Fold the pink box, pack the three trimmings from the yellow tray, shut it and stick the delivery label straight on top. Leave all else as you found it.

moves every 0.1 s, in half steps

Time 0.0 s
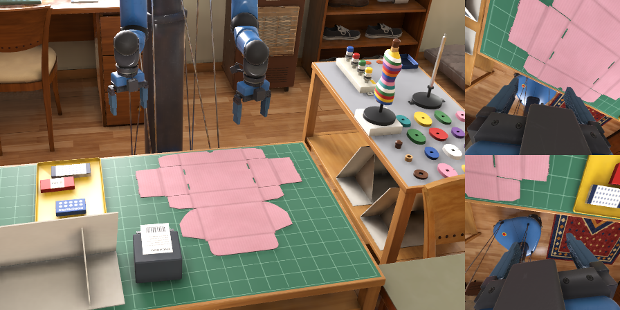C535 R431759678500600500415500447094e426726753 L529759673500600500415500447094e522713752

R500500500500500500460 L500500500500500500460
R521494482495500496460 L518494496495500496460
R554486453488500492460 L546486488488500492460
R575482434484500490460 L563484483484500490500
R581482430482500490460 L568484481482500490460
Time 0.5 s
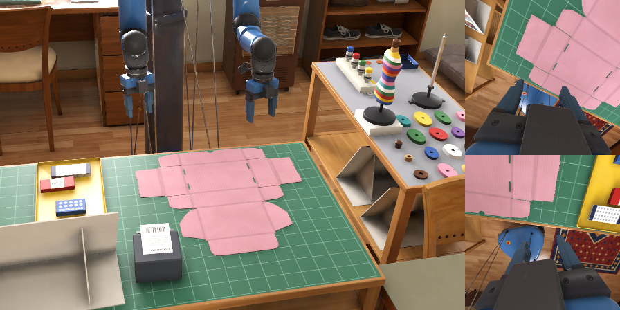C535 R443757667505599491415499447050e426727747 L539756671506599491415500447067e525714753

R581480430483500488460 L568482481482500490460
R578480431483500488460 L567480482482500490460
R578480431480500489471 L567480482483500488460
R579480429481500487500 L565480482483500488469
R579480429483500488500 L565480482483500488500
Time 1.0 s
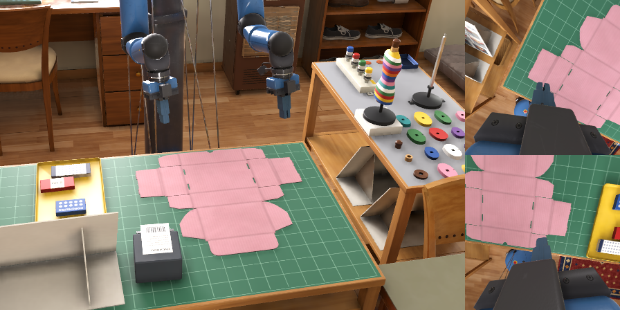C535 R464751648515596475415500447000e430726733 L558751665516595475415500447000e529715755

R581480430483500488500 L567480482482500490500
R581478430481500487500 L567480482482500490500
R578478431480500489500 L567480482481500487500
R578478431480500489500 L565480482481500487500
R578478431481500487500 L565480484482500490500
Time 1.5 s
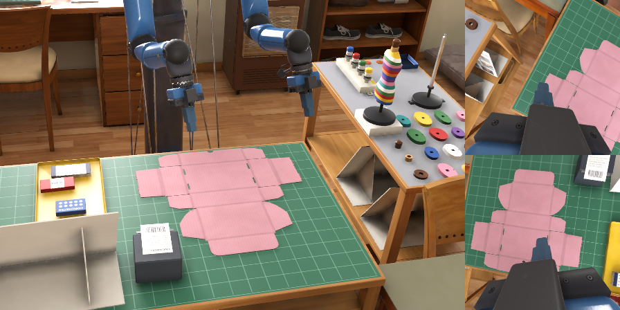C535 R487746629525588459415500447000e438723720 L577746661525588459415500448000e534715757

R578478431483500488500 L565478482482500490500
R579478429483500488500 L565478482483500488500
R579478429480500489500 L567478482483500488500
R576478431480502489500 L567480482482500490500
R575476433481500487500 L566480484482500490500
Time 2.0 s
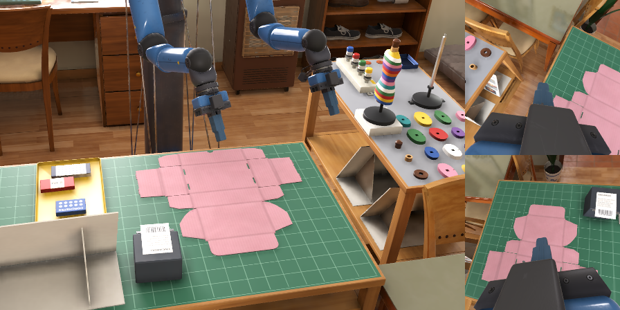C535 R508740610533577446415500448000e448717708 L595740656533577446415500448000e540713757

R577476433481500487500 L565478484483500488500
R557482450486500491500 L546482488486500491500
R524492479 L520492496
R501498496 L502498501
R496498501
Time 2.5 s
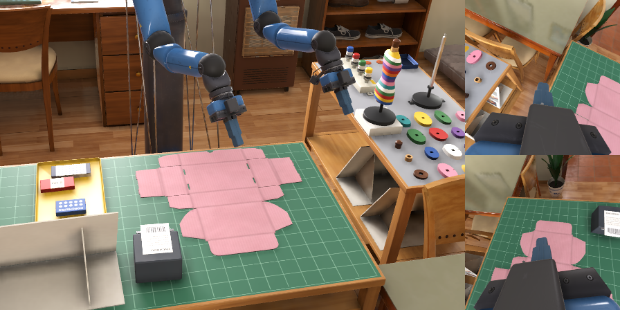C535 R518738601537571440415500448000e453713702 L603737653537571440415500448000e543712757

hold
hold
hold
B499501495
B495505481
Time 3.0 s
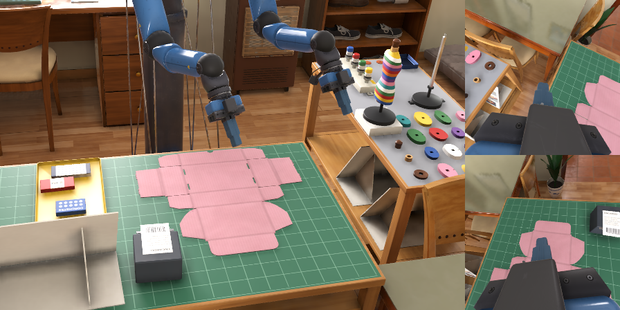C535 R516738601536571439414500449000e453713702 L602738652536571439414500449000e543712757

B491509464
B488513450
B486515442
B485517438
B486516441
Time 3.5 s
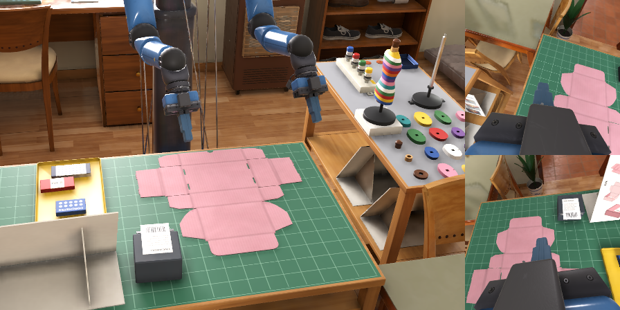C535 R479737604523571433405501468000e440713715 L574737637523571433405500467000e538712751

B488513450
B491509463
B496505480
hold
hold
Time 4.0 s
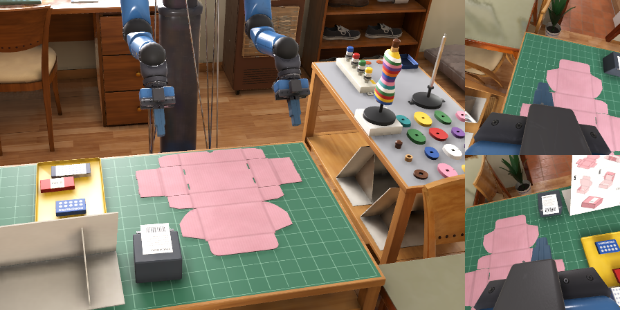C535 R464737608517571431403500476000e433713723 L561737632517571431403500476000e535712748

hold
hold
hold
hold
hold
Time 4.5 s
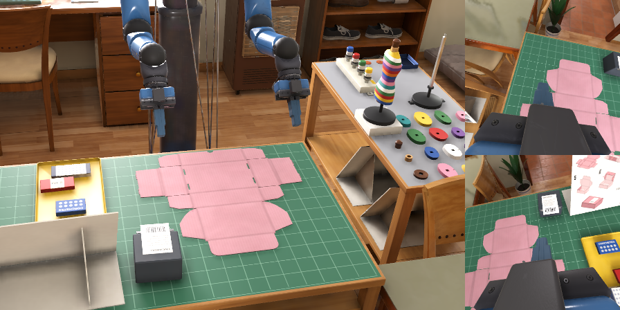C535 R464737608517571431403500476000e433713723 L561737632517571431403500476000e535712748

hold
hold
E508510
E526531
E545553
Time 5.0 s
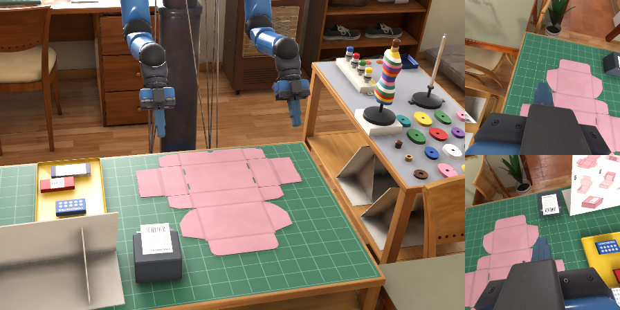C535 R464737608517571431403500476000e433713723 L561737631517571431403500476000e535712748

E552561
E540547
hold
hold
hold
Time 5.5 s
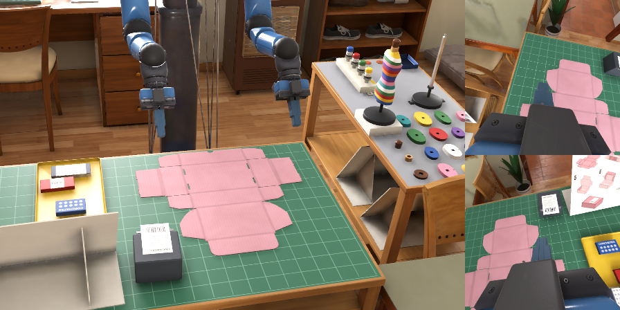C535 R464737607517571431403500476000e433713723 L561737631517571431403500476000e535712748

hold
hold
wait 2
R500504500 L500504500
R500512500e500514500 L500512500e500514500
R500524500e500528500 L500524502e500528500
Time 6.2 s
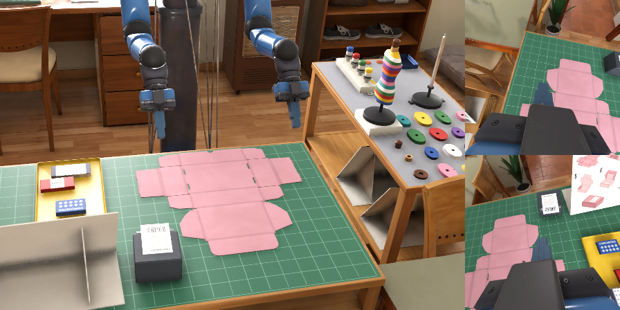C535 R464740608517571431403500476000e433714723 L561739631517571431403500476000e535713748

R500534500e500538500 L500534500e500538500
R500542500e500540500 L500542500e500540500
R500552500e500542502 L500550500e500542502
R500550500e500542502 L500550500e500542502
R500542502e500542500 L500542500e500542500
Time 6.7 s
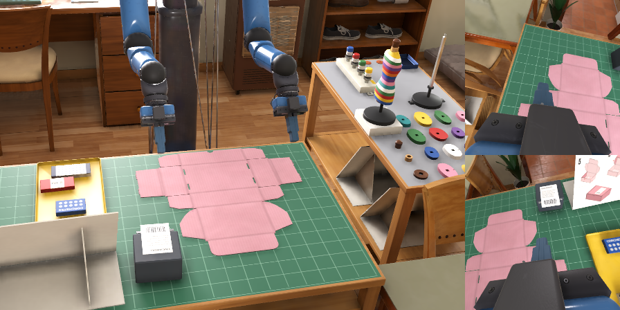C535 R464753607517571431403500476000e433725723 L561752631517571432403500476000e535725749

R500536502e500542500 L500538500e500542500
R500538500e500542500 L500538500e500542500
R500540500e500542500 L500540500e500542500
R500542500e500542500 L500542500e500542500
R500542500e500542500 L500542500e500542500
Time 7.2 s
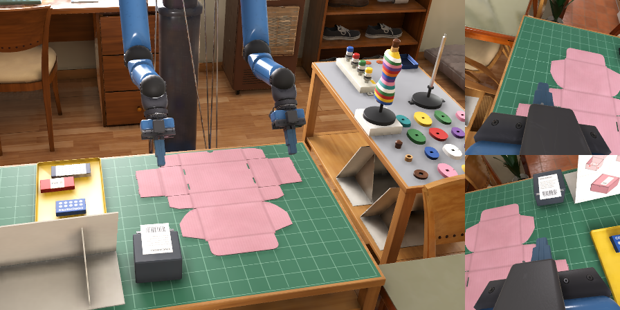C535 R464764608517571431403500476000e433737723 L561764631517571431403500476000e535736748

R500542500e500542500 L500542502e500542500
R500540500e500542500 L500540502e500542500
R500538502e500542500 L500540502e500542500
R500540502e500542500 L500540500e500540500
R500542500e500540500 L500540500e500540500
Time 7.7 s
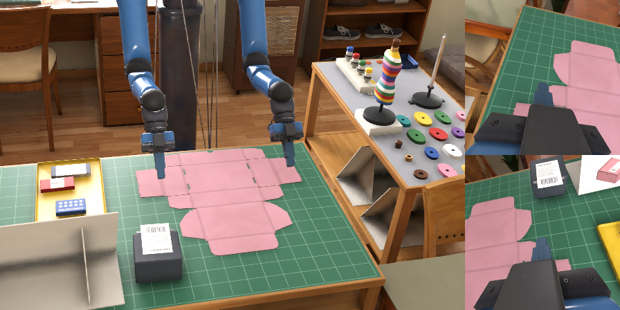C535 R464776608517571431403500476000e433748723 L561775631517571431403500476000e535748749

R500540500e500540500 L500538500e500540500
R500536500e500540500 L500538500e500540500
R500536500e500540500 L500538500e500540500
R500534500e500540498 L500534500e500540498
R500524500e500536498 L500524500e500536498
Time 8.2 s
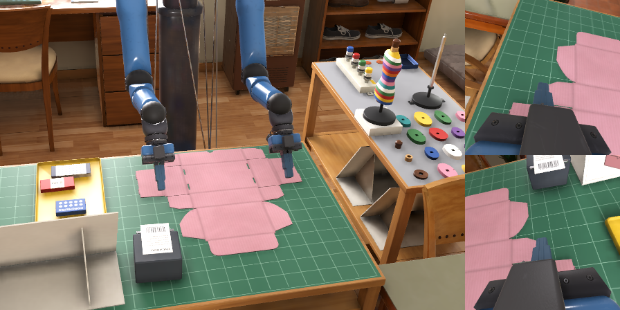C535 R464786608517571431403500476000e433759723 L561786631517571431403500476000e535759748

R500512500e500522498 L500512500e500522498
R500504502
L500500502
hold
hold
hold
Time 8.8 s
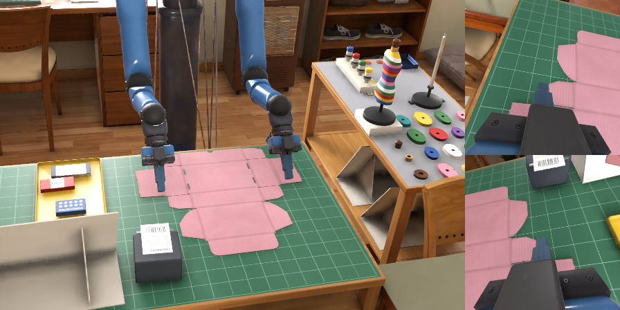C535 R464787608517571431403500476000e433762723 L561786631517571431403500476000e535762748

R505528503 L496528501
R509550506 L492552500
R509548506 L494550500500502500500
R505530503 L498530500
R501516502 L500514500
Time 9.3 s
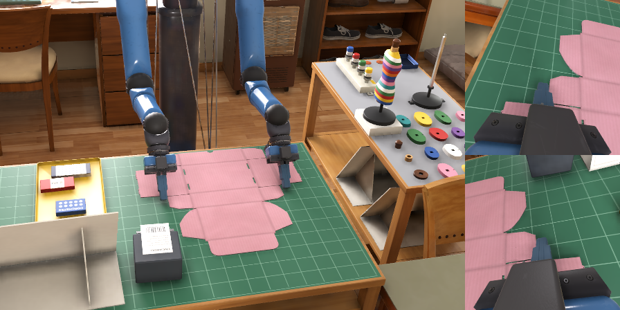C535 R466796609517571431403500476000e433763725 L560795631516571431403500477000e535763750

L500510500
hold
hold
R500504500 L498508501
R501500502502502500500 L496504501
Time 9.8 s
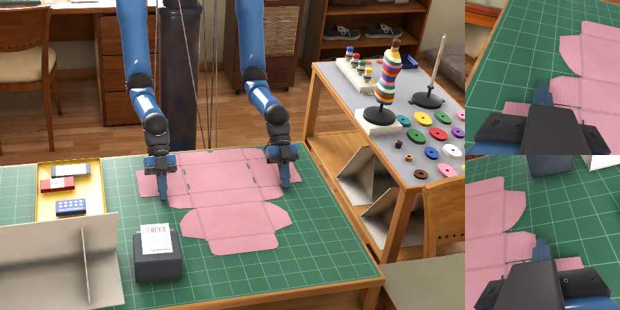C535 R466796609517570431403500476000e433763725 L560795631516570431403500477000e534763750

R507500504 L490504500
R514496503 L484500498
R512486503 L484490498
R506472501 L488476497
R512466503 L487464495
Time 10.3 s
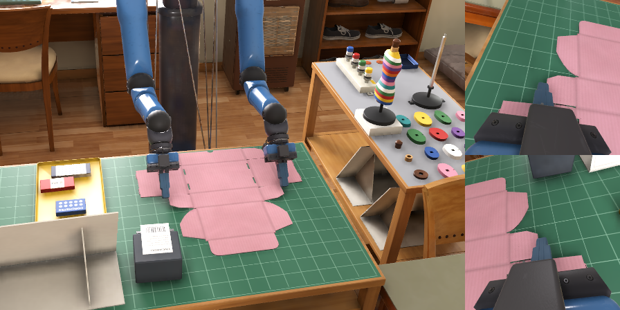C535 R467793609516571431403500477000e434763725 L558793631517571432403501477000e534763749

R514470503 L488468497
R498502500 L502500500
R483532496 L517532504
R489534495 L512536503
R502518499 L498518500
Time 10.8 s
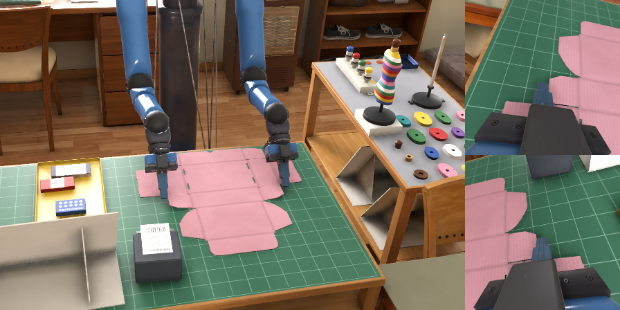C535 R466795609516571431403500477000e434763725 L559795631516571432403500477000e534763750

R508504502501500494500 L490504498499500506500
R507496504503500488500 L490496500497500514500
R507484504505500479500 L490486498495500521500
R512476503507498471500 L488476497493500529500
R517472504506498467500 L484470496492500533500
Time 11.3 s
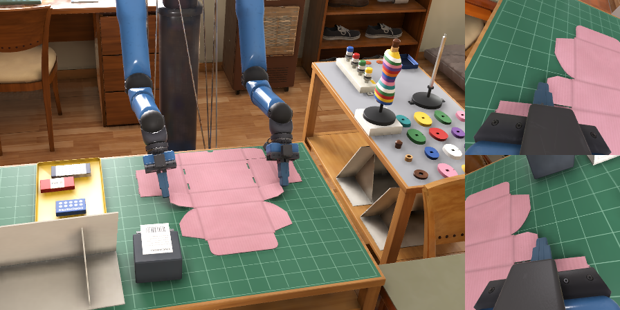C535 R468792609527570434404515477000e432763725 L558793631506570429404485477000e536763750

R521472505507500465500 L479470495491500535500
R527476507509500465500 L473474493491502535500
R533482508508498467500 L465482491492502533500
R543486511507498473500 L457486489495500530500
R550484513505500481500 L451482488495500519500
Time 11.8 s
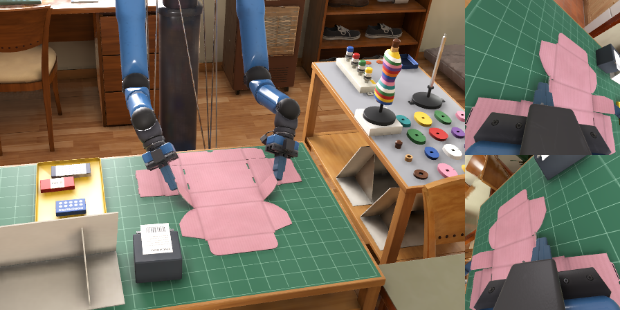C535 R475786611547563438413544479000e430763724 L550786629486564424413455479000e538762750

R554486513500500498500 L448484487500500500500
R552492513496500516500 L445492488504500484500
R552502513495500521500 L447504489503500478500
R551514511495500519500 L450516488503500480500
R545524509496500517500 L455526489504500483500
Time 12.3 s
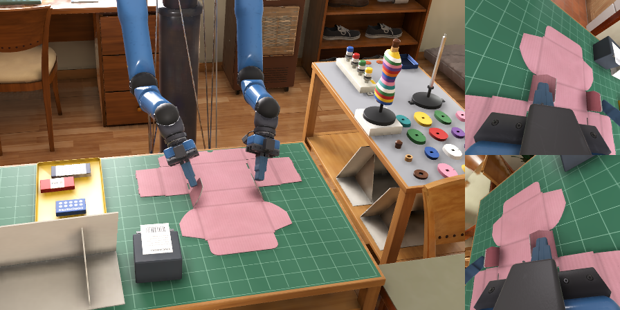C535 R489786614540566437409535478000e438762725 L536786626493566425409465478000e531762748

R537530509497500514500 L463530491503500486500
R527536507497500512500 L474534496503502488500
R517536506498500510500 L482536498502502490500
R509522504499500506500 L490524500501500494500
hold
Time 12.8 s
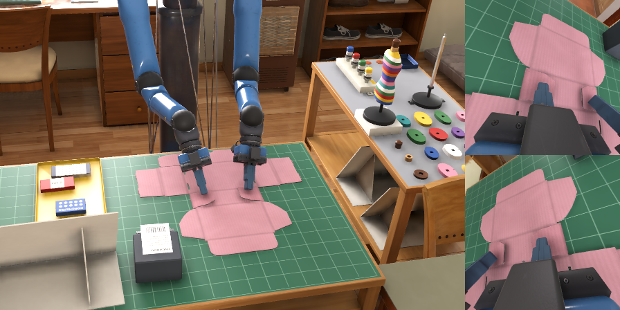C535 R496793616533568435406524478000e442762726 L529793624500568427406475478000e527761747

hold
R499506498
hold
hold
R496470499500500510500 L504474501504500491500
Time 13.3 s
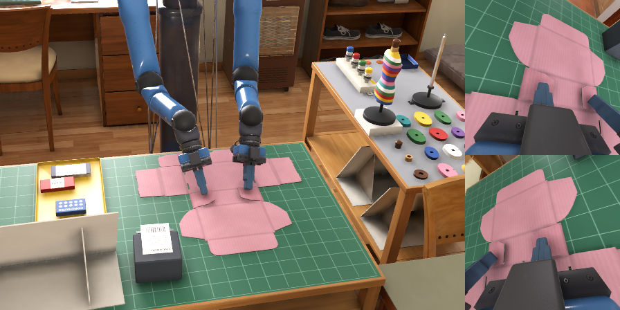C535 R496793616533568435406524478000e442762726 L529793624500568426406476478000e527761747

R492436500497500520500 L507440504507500481500
R481422510497500522500 L515422516508500477500
R465432524501500523500 L520430536512500478500
R446450542503500521500 L526450560512500484500
R435472556506500518500 L534472580513500489500
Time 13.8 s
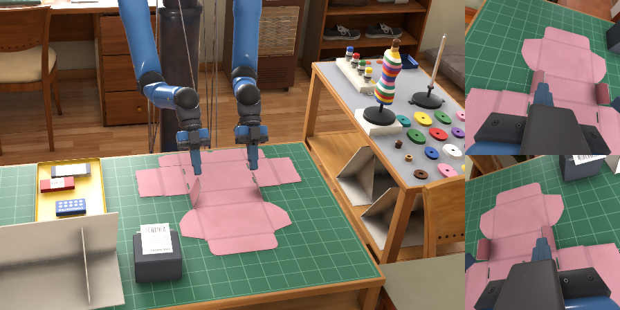C535 R489777621519573434403505477000e443762727 L533777632512573433403495477000e526762747

R429496563509500513500 L536494589514500493500
R428510565510500509500 L536510589513500497500
R430522565511500505500 L534524589512500501500
R430528565512500503500 L534530589512500501500
R430532565512500503500 L534530589510500502500
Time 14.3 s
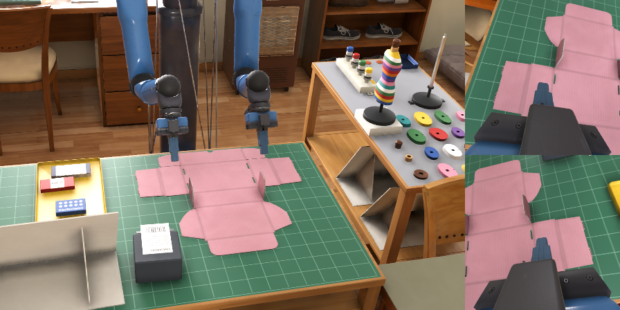C535 R470780639514580441403500477000e434770739 L543780656514580442403500477000e528769762

R430532565512500503500 L533530591510500502500
R430532565510500502500 L533532591512500503500
R436528560510500502500 L529530583512500503500
R462518536 L519518550
R487506511 L506506516
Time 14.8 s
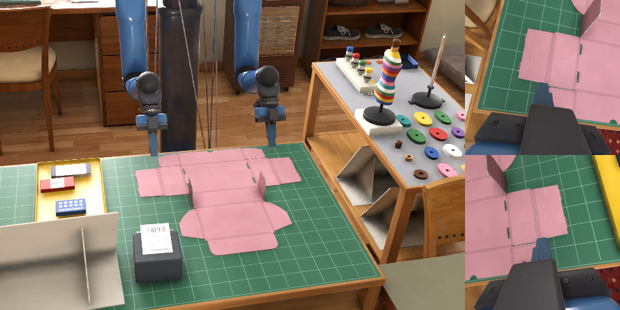C535 R453787654513584448403500477000e426774753 L550788678512585448403500477000e529774778

R498502500
hold
hold
hold
hold
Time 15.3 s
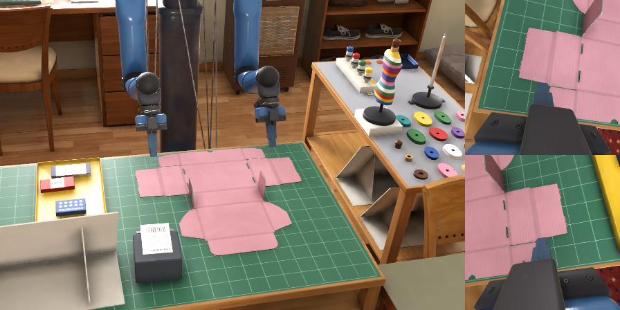C535 R453788654512585448403500477000e426774753 L550788677512585448403500477000e529774778

hold
R502522500502500500500 L494522499
R505540503 L490540498
R507538504 L490540500
R507528504 L492528500
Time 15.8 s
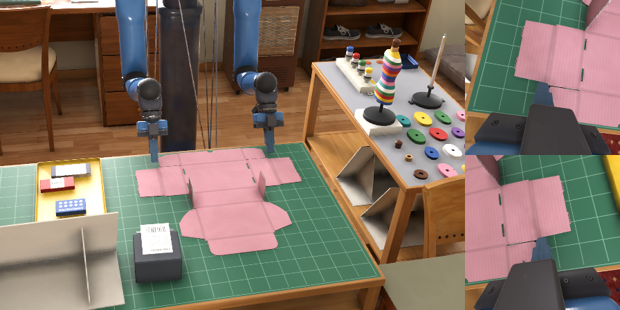C535 R454794654512585449403500477000e425775755 L549794677512585448403500477000e528775780

R509514504 L488514499
R514502503 L486500497
R510486502 L490486498
R508472502 L492474498
R512466503 L488466497
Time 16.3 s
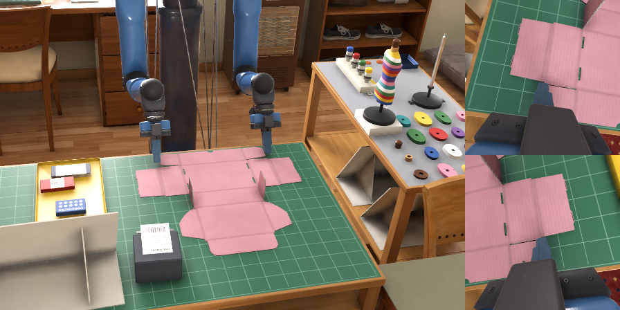C535 R456793655511585449403499477000e426775755 L547793677513585449403501477000e528775780

R512470503 L488470497
R496502499 L502502500
R483532496 L517534504
R488534497 L512534503
R502518500 L498518500
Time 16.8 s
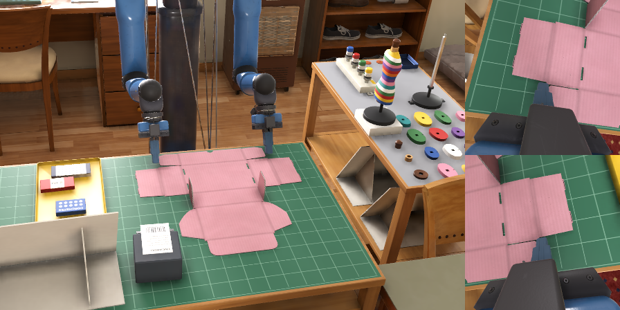C535 R455795655512585449403500477000e425775755 L548795677512585449403500477000e528775780

R510504502501500494500 L490504498499500506500
R510496502503500488500 L490494498497498512500
R510484502505500479500 L490484498495500521500
R512476503508500469500 L488476497492500531500
R516472504509500465500 L484470496491500535500
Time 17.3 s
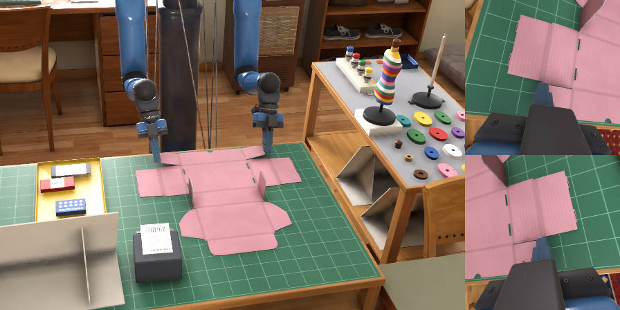C535 R456793655525584452404515478000e424775755 L546793677500584445404485476000e529775780

R521470505509498465500 L479470495491502535500
R527474507507498465500 L473476493491502535500
R533480508508500467500 L467480492494500533500
R543484509507500473500 L457484489495500528500
R551482511505500481500 L450482488496500517500
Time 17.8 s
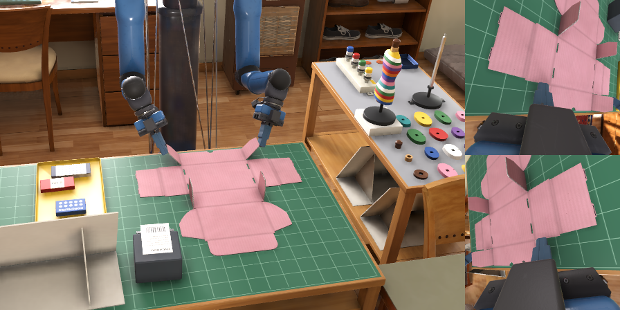C535 R464786657549576458413544479000e423775753 L539786675475576440413455479000e531774779

R552486513500500500500 L447486489498500500500
R552492513496500516500 L447492489502500484500
R552504513495500519500 L447506489505500479500
R551516511495500519500 L450516487505500481500
R543526509496500517500 L457524489504500484500
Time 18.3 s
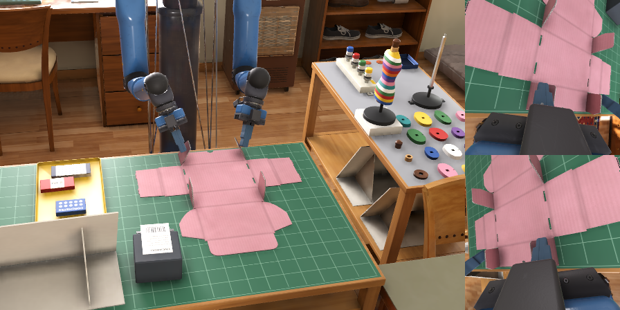C535 R478786660540580456409534479000e428774753 L524786671484580442409466478000e527774777

R535530509497498514500 L465530491503500486500
R527534507497498512500 L475536494503502488500
R519536505498500510500 L483536496502502490500
R509522504 L490522500501500494500
R501508502
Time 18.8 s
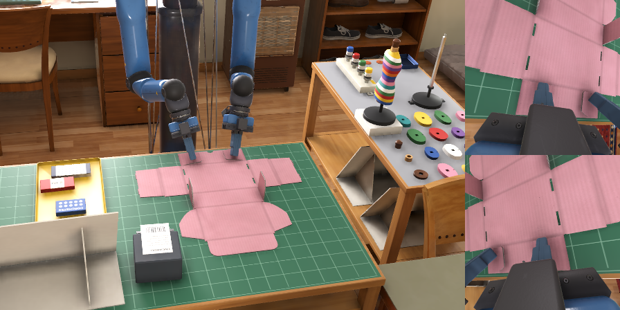C535 R485794662532582453406524478000e429774754 L518794670493582443406476477000e524774777

hold
hold
R498474500500500508500 L502468500504500491500
R497446497498500516540 L507430498505500479528
R498430493495498519540 L520414478498500473500
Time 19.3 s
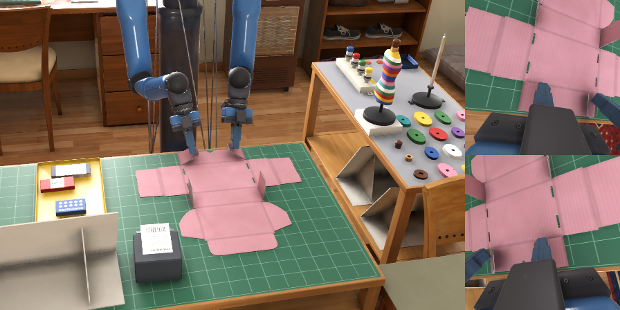C535 R484787662526584452404516477000e432774751 L519784669502583445404487477000e524773773

R503434488497494522540 L529426456492498473524
R527456474500488518540 L540446432487498478500
R550482457502480515540 L544468412484500482500
R560498451505476514540 L545486402486500488500
R560504451503474511540 L541500401491500496500
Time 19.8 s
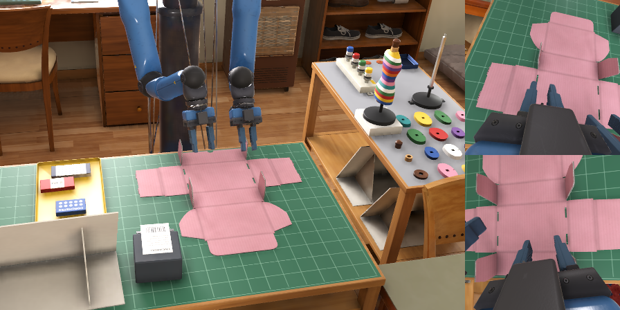C535 R495779652520588457408502461054e443767737 L530774647516575436403500477024e523768758

R554520456502472507540 L539504400492500498500
R549538461503472505533 L539504402492500498500
R544550464503472503500 L541504403492500500500
R539552466504474501500 L537504408492500500500
R524534479502484500500 L524502444
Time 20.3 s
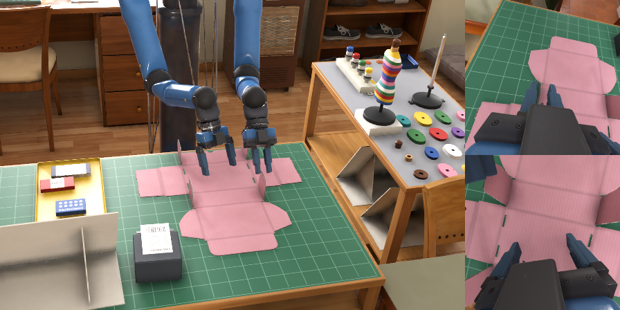C535 R508791642526590466420500440094e450760726 L540776622517571432403500476024e527756740

L508498483
hold
R499498504 L499496504
hold
hold
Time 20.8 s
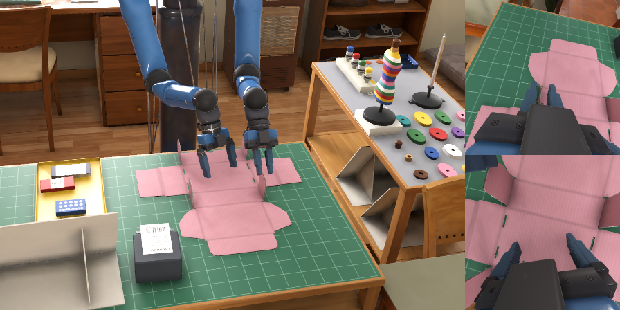C535 R508791642526590465421500439094e450759726 L541776621516571431403500477024e528755738

hold
hold
R500518500500502498500 L500512498
R500536498 L501526496
R500532498 L501532494
